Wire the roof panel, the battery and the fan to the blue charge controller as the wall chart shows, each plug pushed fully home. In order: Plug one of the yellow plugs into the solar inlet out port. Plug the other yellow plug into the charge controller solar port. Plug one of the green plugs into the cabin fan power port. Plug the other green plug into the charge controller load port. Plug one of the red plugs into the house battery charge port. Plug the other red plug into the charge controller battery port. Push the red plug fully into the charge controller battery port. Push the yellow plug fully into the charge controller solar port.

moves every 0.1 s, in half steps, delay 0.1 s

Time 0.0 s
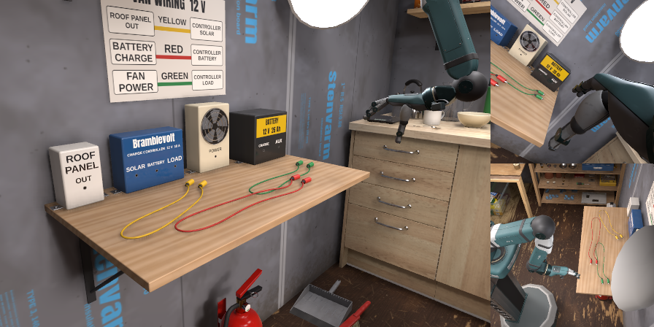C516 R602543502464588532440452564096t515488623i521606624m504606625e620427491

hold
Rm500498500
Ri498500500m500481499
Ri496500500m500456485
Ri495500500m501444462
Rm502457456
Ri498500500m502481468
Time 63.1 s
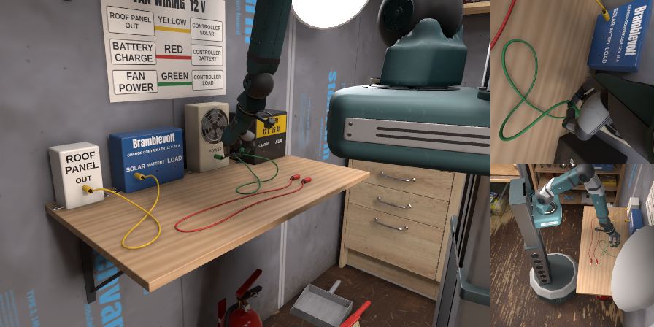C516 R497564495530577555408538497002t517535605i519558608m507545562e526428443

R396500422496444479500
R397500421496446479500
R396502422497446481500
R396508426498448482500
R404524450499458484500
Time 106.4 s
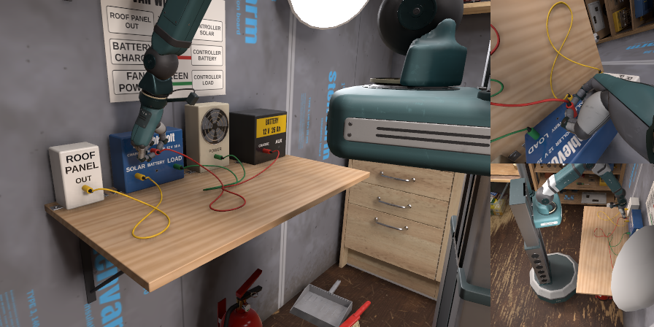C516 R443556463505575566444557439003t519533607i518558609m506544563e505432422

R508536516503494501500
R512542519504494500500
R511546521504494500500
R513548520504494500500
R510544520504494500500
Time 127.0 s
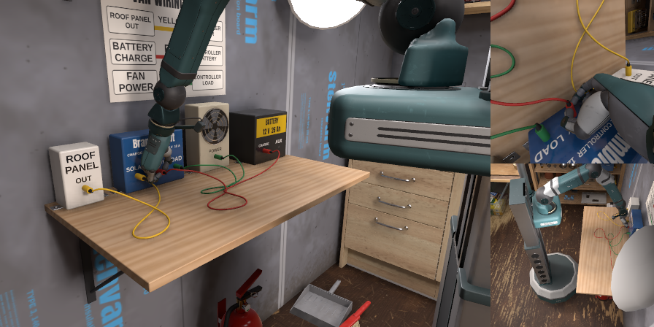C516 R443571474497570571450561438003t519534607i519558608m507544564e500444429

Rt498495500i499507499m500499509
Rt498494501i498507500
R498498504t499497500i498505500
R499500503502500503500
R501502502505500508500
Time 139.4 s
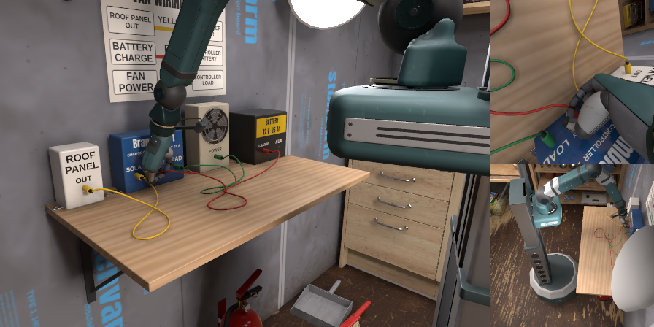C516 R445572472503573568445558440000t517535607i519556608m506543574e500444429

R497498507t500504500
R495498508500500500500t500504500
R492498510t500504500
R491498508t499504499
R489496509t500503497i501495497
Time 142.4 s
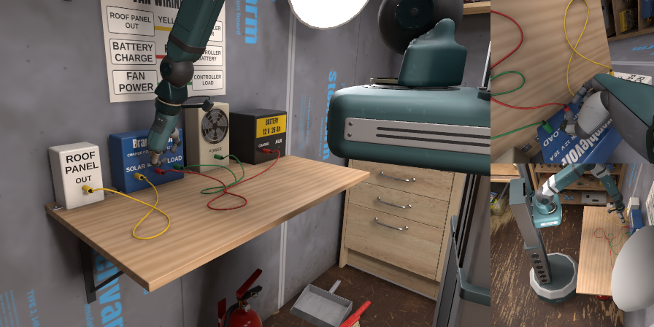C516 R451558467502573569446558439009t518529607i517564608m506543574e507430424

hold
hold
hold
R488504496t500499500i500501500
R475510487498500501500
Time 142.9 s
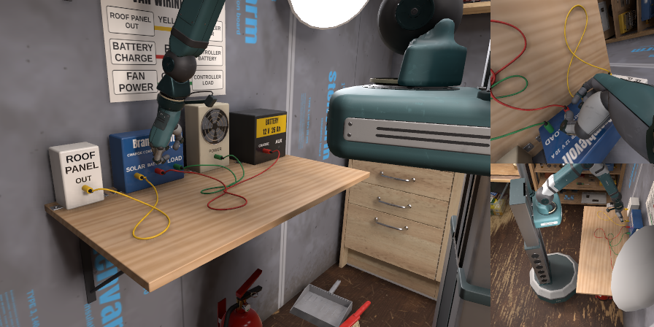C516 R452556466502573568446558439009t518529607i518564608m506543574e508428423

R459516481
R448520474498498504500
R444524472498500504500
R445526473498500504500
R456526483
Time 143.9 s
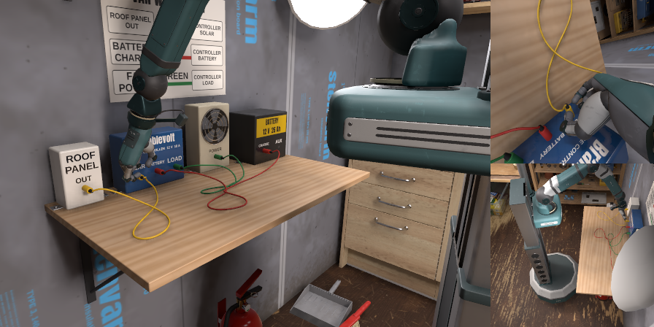C516 R435567459501575566445555438011t517528607i518565608m506543574e497442421

R498524508
R497520507
R496514505
R496510505
hold
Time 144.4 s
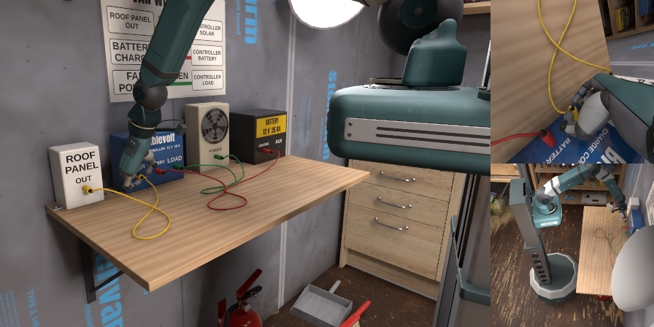C516 R435572461501575566444555438011t517528607i518565608m506543574e496445422

hold
hold
R501500494t500505500i500495500
R502498492
Ri501494500
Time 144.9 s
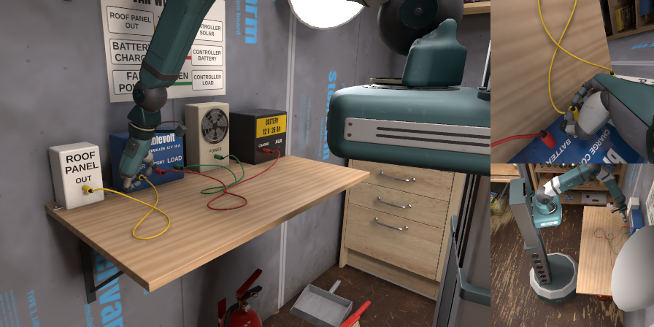C516 R434572461501575566444555438008t517530607i518563608m506543574e496446423

R499498498500502500500i501494499
Ri501494499
Rt500499499i500495500
Rt500497499i500495500
Rt500501498i500499499
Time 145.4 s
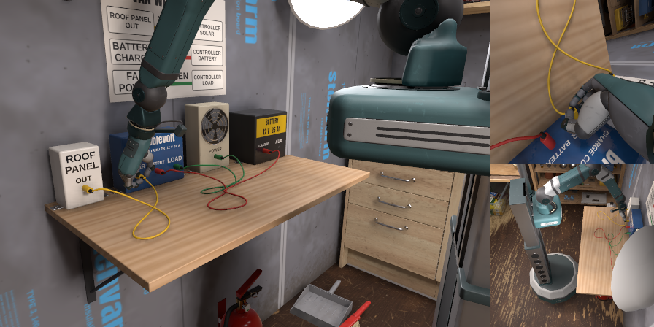C516 R434572460501575566444555438002t517532607i519555608m506543574e496445422

R501500502t501509496i501494496m500500498
R500500504t502516493i503489492m500500497
R497498507t503520490i504484489m500500497
R495498508t502519489m500500497
R494496509500500500500i503484490m500500497
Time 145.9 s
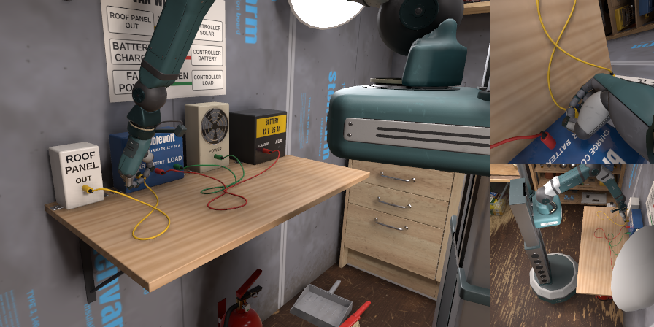C516 R434572461501575566444555438000t518536606i519554607m507543571e496446422

R491496513m500500497
R490496514m500500497
R489496512i503483489m500500497
R487496513t502516491m500500497
R485496514m500500497
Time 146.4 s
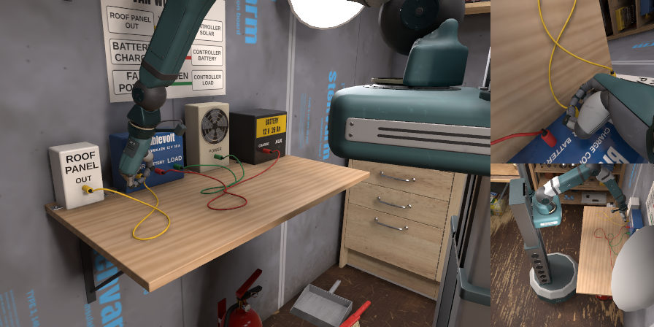C516 R435572462502575566444556438000t518538605i520553607m507544566e496446423

hold
R484494512
Rm500501499
hold
Ri503484489
R488494508t501510495i502490494m500500502
R492494503501500502500t499499500i499504499m500500506
R494494502t499491502i498514500m500501507
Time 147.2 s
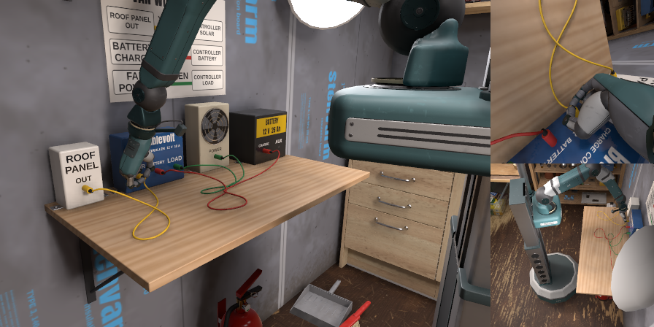C516 R435572462502575566445556438000t518537605i519553607m507544564e496446423

Rt499489503i498515501m500499505
Rt499488503i498514501m500500503
R496498500t499494501i498510502m499499504
R502498496t500498499i500502500
R504490495500500500500i500498500
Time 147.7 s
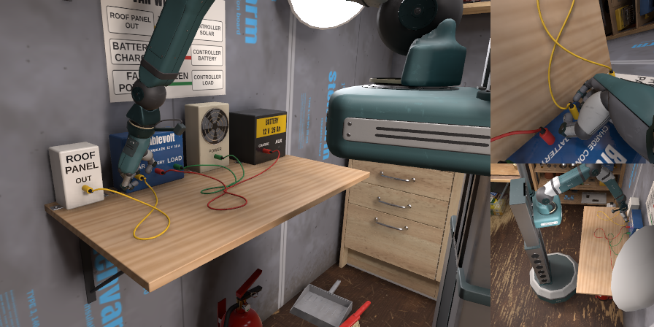C516 R434572462501575566444555438017t517525607i517572608m506544573e496446423

R504476491i500497500m500500501
R509460485500498500500
R526446469
R547440458498504501500i500499500
R569444456493520507500
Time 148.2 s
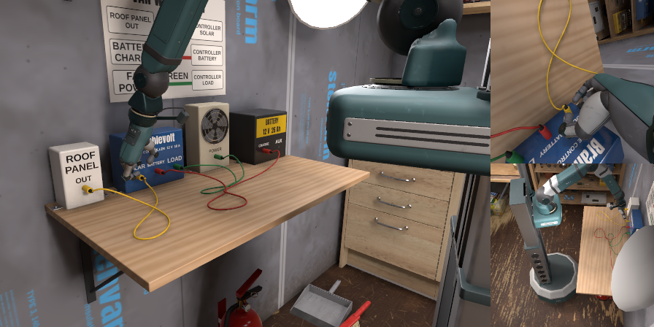C516 R438563457500575566445555438016t517525606i517569608m506544574e499438420

R582452462489538512500
R587462468486548516500
R583470473485552517500
R580474477484552515500
R579474478484552515500
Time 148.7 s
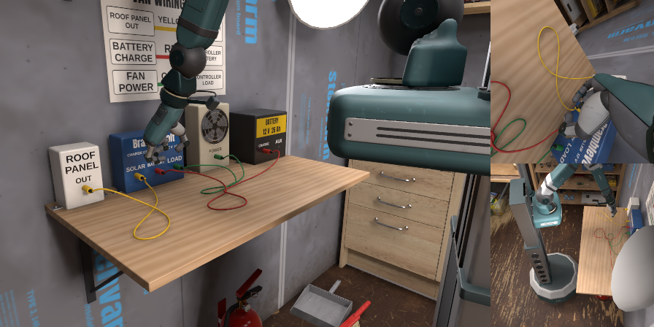C516 R460552447513583554417539460015t517525606i517568608m506544574e515418414

R573474480484548515500
R565478482485542514500
R551484487489534512500
R537490491493524507500
R519494497495512503500
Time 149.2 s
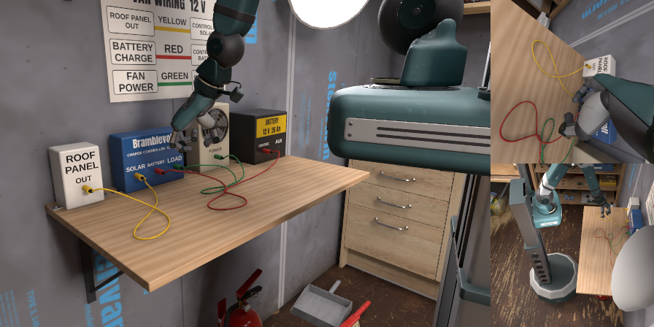C516 R475547442519590539404526486015t517525606i517568608m506544574e524411412

R507498500498504501500
hold
hold
hold
hold
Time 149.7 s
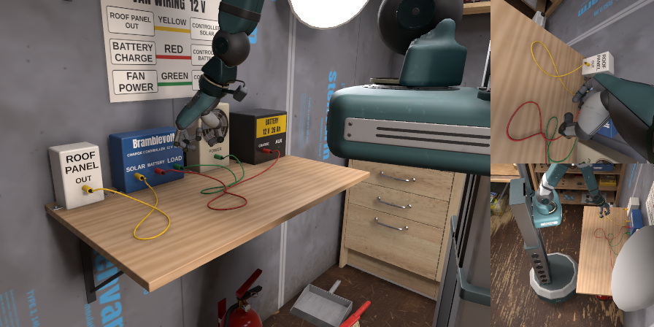C516 R476547442519591537404525489015t517525606i517568608m506544574e525410411

hold
hold
hold
hold
hold
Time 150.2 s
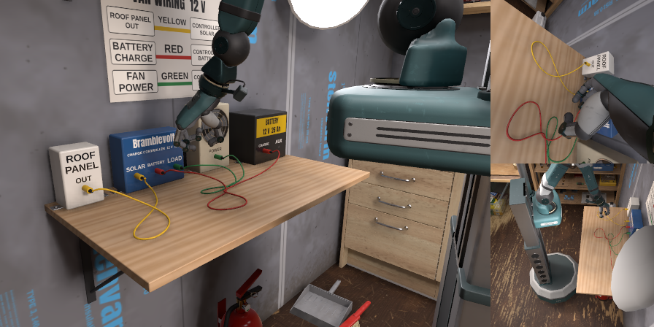C516 R476547442519591537404525489015t517525606i517568608m506544574e525410411

done
